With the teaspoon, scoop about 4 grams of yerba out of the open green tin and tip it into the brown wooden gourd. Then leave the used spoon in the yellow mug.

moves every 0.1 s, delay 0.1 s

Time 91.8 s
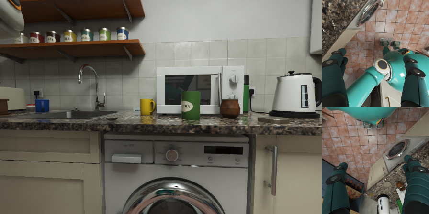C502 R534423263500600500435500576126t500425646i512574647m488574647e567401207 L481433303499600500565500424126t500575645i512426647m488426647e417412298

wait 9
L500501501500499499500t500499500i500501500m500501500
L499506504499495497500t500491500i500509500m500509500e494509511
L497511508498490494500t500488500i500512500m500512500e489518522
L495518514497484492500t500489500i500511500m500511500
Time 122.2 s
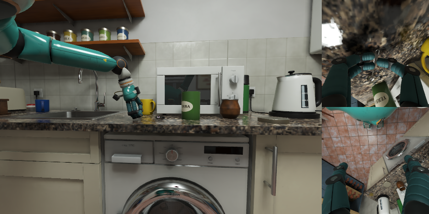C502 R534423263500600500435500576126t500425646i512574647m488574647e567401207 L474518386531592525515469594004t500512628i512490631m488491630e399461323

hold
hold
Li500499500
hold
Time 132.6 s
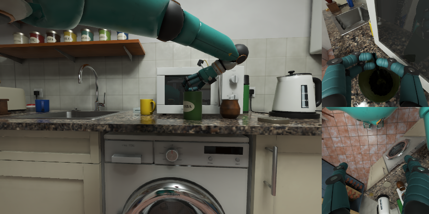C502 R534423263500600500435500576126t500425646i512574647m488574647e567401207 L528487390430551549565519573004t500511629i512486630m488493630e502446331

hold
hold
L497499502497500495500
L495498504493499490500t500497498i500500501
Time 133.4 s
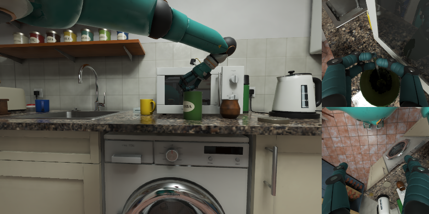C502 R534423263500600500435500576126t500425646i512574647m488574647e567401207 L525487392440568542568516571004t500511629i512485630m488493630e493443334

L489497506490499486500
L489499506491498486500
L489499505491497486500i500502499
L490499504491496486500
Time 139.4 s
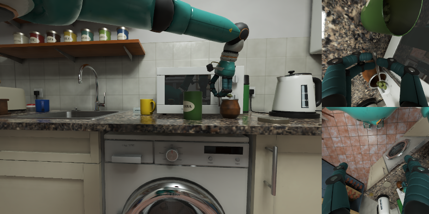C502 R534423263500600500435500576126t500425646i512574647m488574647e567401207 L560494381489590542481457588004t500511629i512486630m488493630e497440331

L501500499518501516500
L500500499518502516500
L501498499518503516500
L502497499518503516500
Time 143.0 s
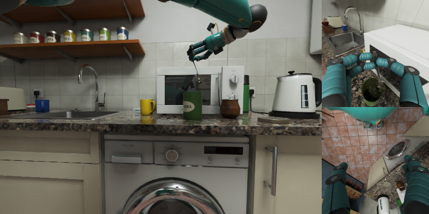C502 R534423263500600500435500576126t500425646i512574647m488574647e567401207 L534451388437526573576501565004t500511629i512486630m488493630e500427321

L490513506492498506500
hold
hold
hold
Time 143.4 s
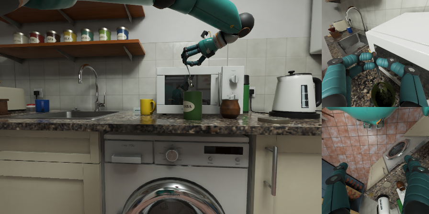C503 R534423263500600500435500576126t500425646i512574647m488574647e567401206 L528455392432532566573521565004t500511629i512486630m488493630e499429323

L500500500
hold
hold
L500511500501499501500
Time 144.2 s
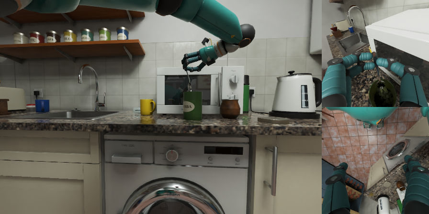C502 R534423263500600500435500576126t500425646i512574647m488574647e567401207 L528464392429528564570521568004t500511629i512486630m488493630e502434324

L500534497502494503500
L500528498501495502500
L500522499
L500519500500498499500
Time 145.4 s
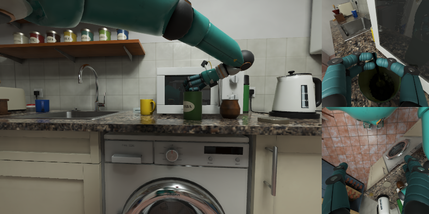C502 R534423263500600500435500576126t500425646i512574647m488574647e567401207 L529487389425541552563521575004t500511629i512487630m488493630e507447327

L502500499494500491500
L496499503492500488500
L492497505491500486500
L490496507491500486500
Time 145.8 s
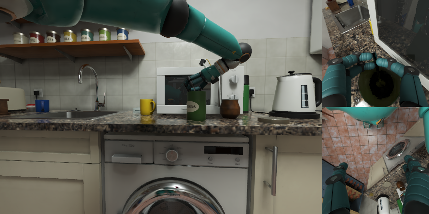C502 R534423263500600500435500576126t500425646i512574647m488574647e567401207 L530488388430552549565519573004t500511629i512487630m488493630e503444329

L490496507491500486500
L490497507490500486500
L489496507491500486500
L489497507491499486500
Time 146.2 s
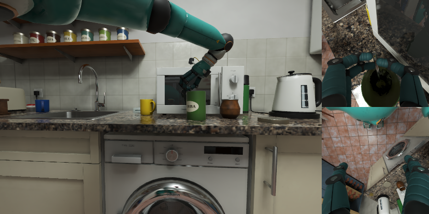C502 R534423263500600500435500576126t500425646i512574647m488574647e567401207 L526487391445575538569514571004t500511629i512487630m488493630e492439334

L489499506491498487500
L490500505491497487500e480498506
L490500505491497486500e480497506
L490500504491497486500
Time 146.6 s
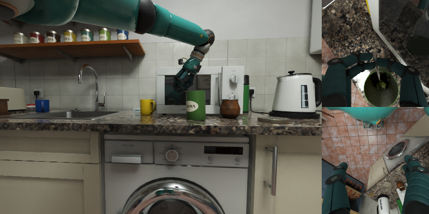C502 R534423263500600500435500576126t500425646i512574647m488574647e567401207 L522486394461589526570510571004t500511629i512487630m488493630e482438337

L491501502492496486500
L492502502493496486500
L492502502493496486500
L492502501492496487500
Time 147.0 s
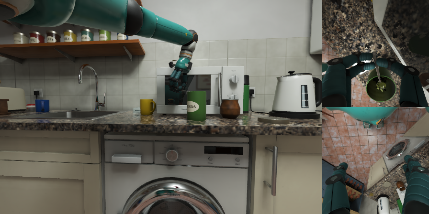C502 R534423263500600500435500576126t500425646i512574647m488574647e567401207 L519487394478597514567505574004t500511629i512487630m488493630e472438340

L492502501493496487500
L493502501493496486500
L493501500493496486500
L493500499494496486500
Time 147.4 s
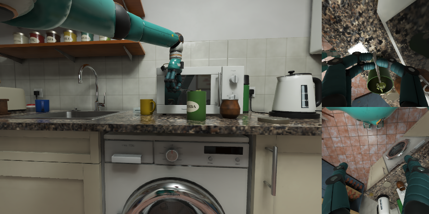C502 R534423263500600500435500576126t500425646i512574647m488574647e567401207 L515488395501600501562499578004t500511629i512487630m488493630e462440342

L493500499494496486500
L494499500495497487500
L495498500496497489500
L497499499497498494500
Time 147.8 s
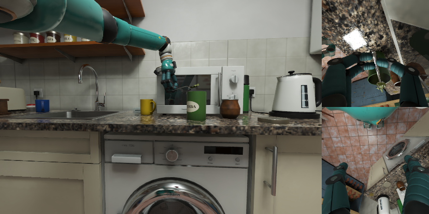C502 R534423263500600500435500576126t500425646i512574647m488574647e567401207 L513487394521597493557493582004t500511629i512487630m488493630e451443343

hold
hold
hold
hold
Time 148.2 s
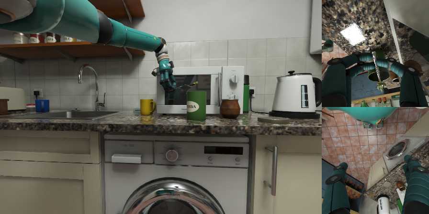C502 R534423263500600500435500576126t500425646i512574647m488574647e567401207 L513487394527596491555493583004t500511629i512487630m488493630e449443343

hold
hold
hold
hold
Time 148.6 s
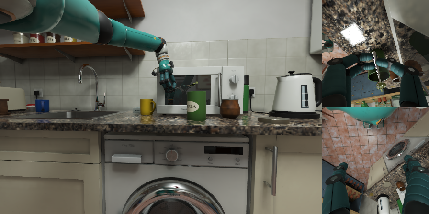C502 R534423263500600500435500576126t500425646i512574647m488574647e567401207 L513487394527596491555493583004t500511629i512487630m488493630e449443343

L500500500500500499500
hold
hold
hold
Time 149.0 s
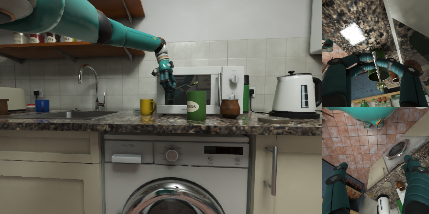C502 R534423263500600500435500576126t500425646i512574647m488574647e567401207 L513487394527596491555492583004t500511629i512487630m488493630e448443343

hold
hold
L510498497500496499500
L522496493499491498500
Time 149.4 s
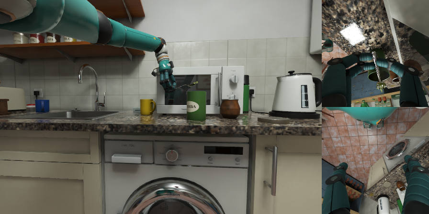C502 R534423263500600500435500576126t500425646i512574647m488574647e567401207 L513487394527596491555492583004t500511629i512487630m488493630e448443343

L531494489499487498500
L535493487499485498500
L537493486499484499500
L538493486499483499500e518489496
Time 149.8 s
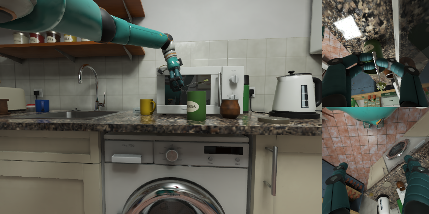C502 R534423263500600500435500576126t500425646i512574647m488574647e567401207 L525485390531595495539492592004t500511629i512487630m488493630e452442343

L538494486500483499500
L538496487500483500500
L537499487499482500500
L536503487498482501500
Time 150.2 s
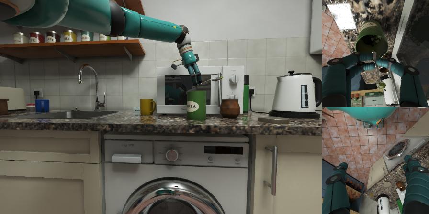C502 R534423263500600500435500576126t500425646i512574647m488574647e567401207 L542482384532595503514492599004t500511629i512487630m488493630e461437341

L532508490498482502500
L528513493498481502500
L522517496500482503500
L517519499502484506500
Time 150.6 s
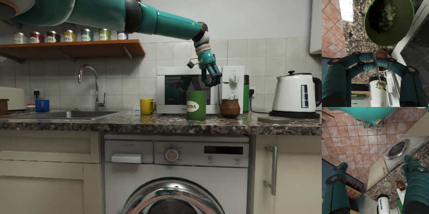C502 R534423263500600500435500576126t500425646i512574647m488574647e567401207 L556486379528596509486495599004t500511629i512487630m488493630e474436339

L512517500505486509500
L509514498508489512500
L505511498512493515500
L502508499515497517500
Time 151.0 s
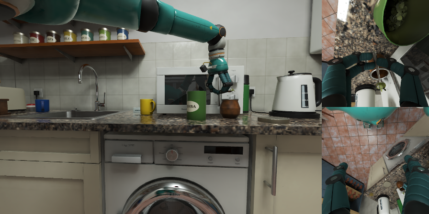C503 R534423263500600500435500576126t500425646i512574647m488574647e567401207 L561493379515597518468487594004t500511629i512487630m488493630e487437335

L500504500517499518500
L499502501518499518500
L499500500518500517500
L499500500518502517500i500500501
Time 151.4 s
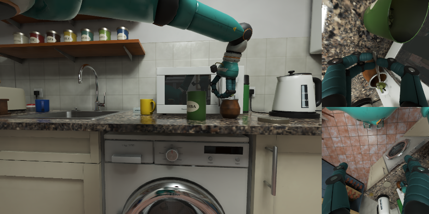C502 R534423263500600500435500576126t500425646i512574647m488574647e567401207 L561496380486589544472454584004t500511629i512487630m488493630e499437328

L500500500518502517500e522509487
L500501500518502518500e522516490
L500501501518502518500
L500499501518503517500
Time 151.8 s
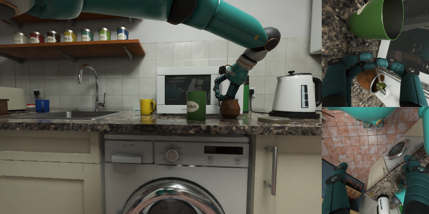C502 R534423263500600500435500576126t500425646i512574647m488574647e567401207 L560495380467567566490428568004t500510629i512486630m488493631e509441322

L500498500518503517500e516515490
L500498500518504517500
L500499501517504518500
L501498500517504518500
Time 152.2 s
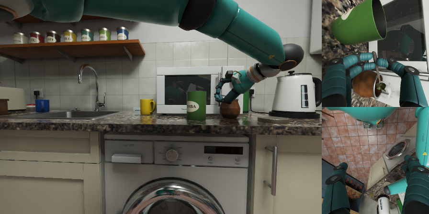C502 R534423263500600500435500576126t500425646i512574647m488574647e567401207 L560494381457536583514412546004t500510629i512486630m488493631e517447317

L501497500518504517500e509519496
L500496501518504517500
L501496501517504517500e505517498
L502496499515505517500e503517503
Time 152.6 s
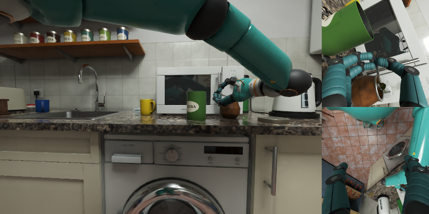C502 R534423263500600500435500576126t500425646i512574647m488574647e567401207 L560492382458501591541411520004t500510629i512486631m488493631e521454315

L501498499512504514500
L500498500509502510500
L501500500505501505500
L501500500502501502500
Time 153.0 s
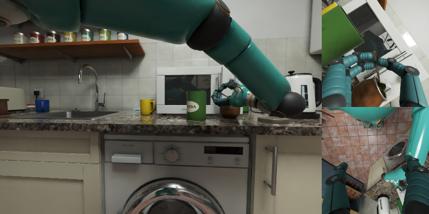C502 R534423263500600500435500576126t500425646i512574647m488574647e567401207 L561490381465476591559420501004t500510629i512486631m488493631e522460315

hold
hold
hold
Li500501499m500503499
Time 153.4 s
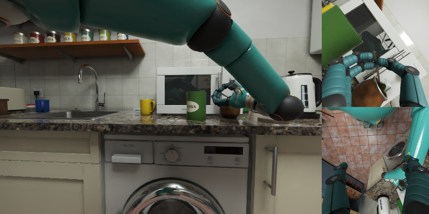C502 R534423263500600500435500576126t500425646i512574647m488574647e567401207 L561490381467473591561421499004t500510629i512486631m488493631e522460315

hold
hold
hold
hold
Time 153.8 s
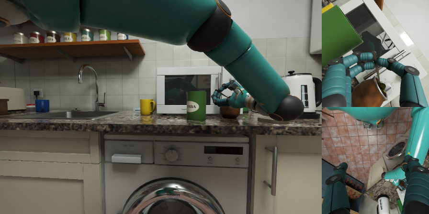C502 R534423263500600500435500576126t500425646i512574647m488574647e567401207 L561490381467474591561421499004t500510629i512487630m488493631e522460315

hold
hold
hold
hold
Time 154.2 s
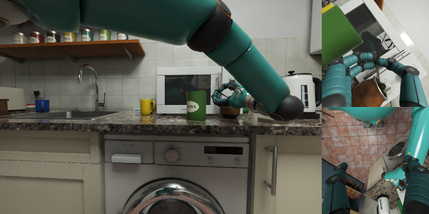C502 R534423263500600500435500576126t500425646i512574647m488574647e567401207 L561490382467474591561421499003t500510629i512487630m488493631e522460315

L500486498498499501500
L499473496495499503500
L496466491488497507500
L491466489481494511500
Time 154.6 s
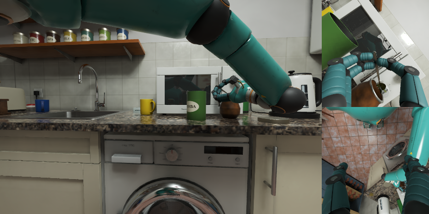C503 R534423263500600500435500576126t500425646i512574647m488574647e567401207 L561484381467476591562422502003t500510629i512487630m488493631e521454315

L488465493479492512500
L484466499478491512500
L482469504477492513500
L480471507477494514500
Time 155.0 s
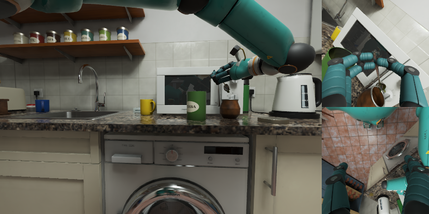C502 R534423263500600500435500576126t500425646i512574647m488574647e567401207 L556469378459497591573439531003t500510629i512487630m488493631e514437315

L478473510478495514500
L476474513478495515500
L476476514478496515500
L475479515478498515500
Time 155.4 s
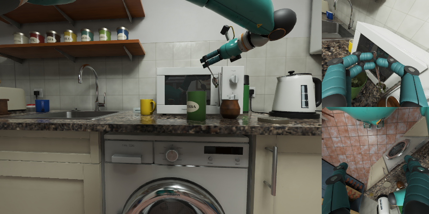C502 R534423263500600500435500576126t500425646i512574647m488574647e567401207 L546457382449518584579471554003t500510629i512487630m488493631e505428317

L475486515479498515500
L477494514481498514500
L482505511485497512500
L488513508490496510500
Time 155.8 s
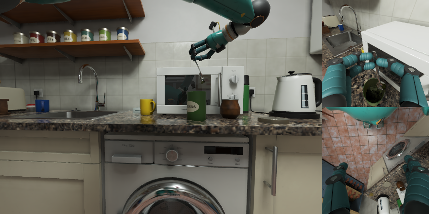C502 R534423263500600500435500576126t500425646i512574647m488574647e567401207 L536451387441530575580504560003t500510629i512487630m488493631e500425319

L494510504495497506500
hold
Lt500497499m500504498
L500500499
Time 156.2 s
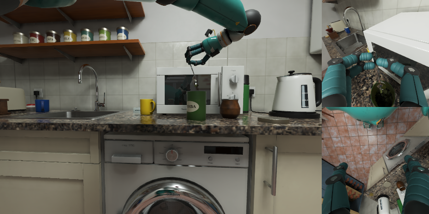C503 R534423263500600500435500576126t500425646i512574647m488574647e567401207 L532455390435532569575521562003t500510629i512487630m488493631e501429321

hold
hold
hold
hold
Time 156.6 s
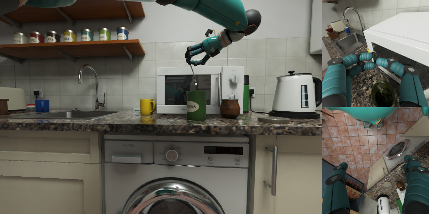C502 R534423263500600500435500576126t500425646i512574647m488574647e567401207 L532455390435532569576521562003t500510629i512487630m488493631e501429321

hold
L500511499501496501500
L500524498502492503500
L501535497503491504500
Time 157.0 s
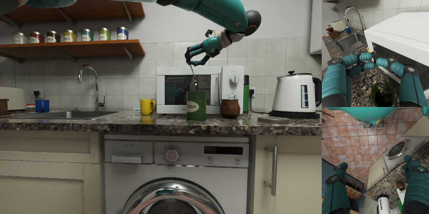C502 R534423263500600500435500576126t500425646i512574647m488574647e567401207 L532457390433531567574521564003t500510629i512487630m488493631e502430321

L502539496503491504500
L502539496503493504500
L501535498503497503500
L500528499502499502500
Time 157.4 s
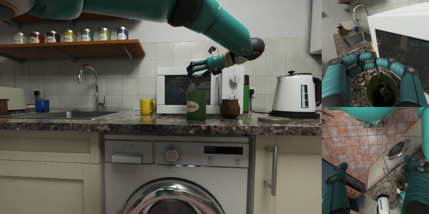C502 R534423263500600500435500576126t500425646i512574647m488574647e567401207 L532473388423524560564522574003t500510629i512487630m488493631e510443322

L499522500501499501500
L498516502500499501500m500504496
L496511504501500501500
L493505506501500501500
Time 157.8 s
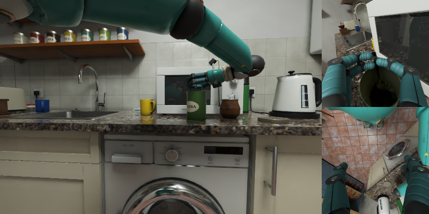C502 R534423263500600500435500576126t500425646i512574647m488574647e567401207 L531482388422521559562522575003t500510629i512487630m488493631e512450323

L489501507i500500501m500505497
L488500508500499501500
L488500508
L493500505
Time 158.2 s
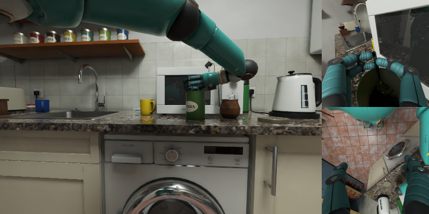C502 R534423263500600500435500576126t500425646i512574647m488574647e567401207 L527484391421519558561522576003t500510629i512487630m488493630e510449325

hold
L500500500
hold
hold
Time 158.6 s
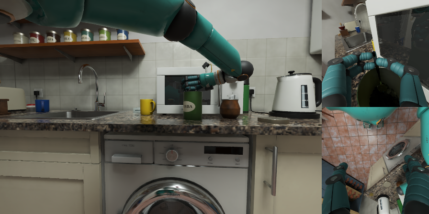C502 R534423263500600500435500576126t500425646i512574647m488574647e567401207 L525484392421519558561522576003t500510629i512487630m488493630e508449326

hold
hold
hold
hold
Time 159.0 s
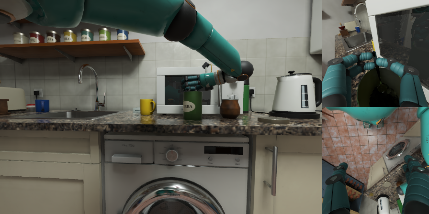C502 R534423263500600500435500576126t500425646i512574647m488574647e567401207 L525484392421519558561522576003t500510629i512487630m488493630e508449326

hold
hold
hold
hold
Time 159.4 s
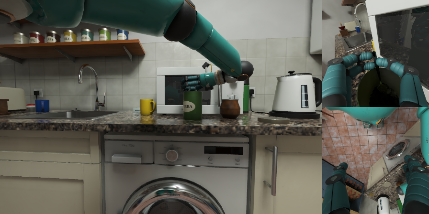C502 R534423263500600500435500576126t500425646i512574647m488574647e567401207 L525484392421519558561522576003t500510629i512487630m488493630e508449326

Lt500497498m500504498
hold
hold
hold
